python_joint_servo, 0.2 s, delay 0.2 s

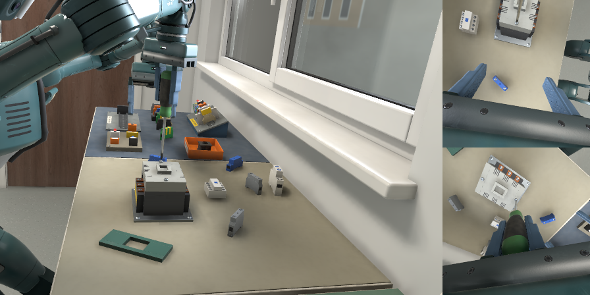R joints 125 10 -93 80 124 -98 21, 413 15 239, 0 1 -100, -77 64 1, 29. L joints 105 58 -80 116 119 -81 -23, 385 144 174, 3 -46 -89, -100 -8 1, 96. Torso joints 242. Base. Camera 377 -850 402, 19 94 -29, 98 -16 12
right.servo_j([2.179, 0.169, -1.631, 1.394, 2.161, -1.711, 0.375])
right.gripper.move(0.029)
left.servo_j([1.826, 1.013, -1.391, 2.023, 2.075, -1.421, -0.405])
left.gripper.move(0.096)
torso.move(0.242)
base.move(0.000, 0.000, 0.000)

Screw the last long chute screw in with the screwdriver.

right.servo_j([2.080, 0.168, -1.494, 1.403, 2.050, -1.798, -0.491])
right.gripper.move(0.000)
left.servo_j([1.824, 1.014, -1.392, 2.026, 2.073, -1.418, -0.405])
torso.move(0.243)
